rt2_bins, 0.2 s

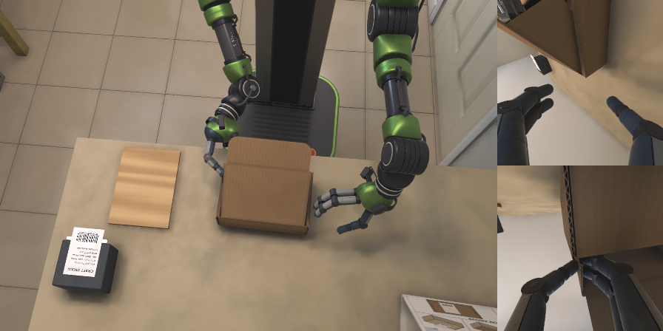R 539 -116 106, 97 24 1, -24 97 -3, 0, tips 0 -9 144, 12 5 145, -12 6 146. L 635 148 129, 37 -73 -58, 22 67 -71, 78, tips 0 48 145, 12 -47 146, -12 -47 146. Base. Camera 947 14 1193, -37 -7 -93, -13 99 -2

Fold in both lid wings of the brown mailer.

0 128 128 128 128 128 128 255 128 128 128 128 128 128 128 128 128 134 114 124 119 127 102 96 128 128 128 128 128 128 128 128 128 128 128 128
